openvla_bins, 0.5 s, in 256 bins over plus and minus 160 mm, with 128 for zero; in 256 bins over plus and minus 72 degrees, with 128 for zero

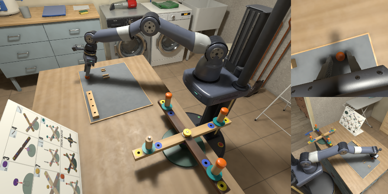R -372 -157 1026, -33 79 52, -42 -62 66, 41. Base. Camera 636, 2 -74 -67

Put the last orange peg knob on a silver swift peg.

128 138 137 127 127 128 94 128 128 128
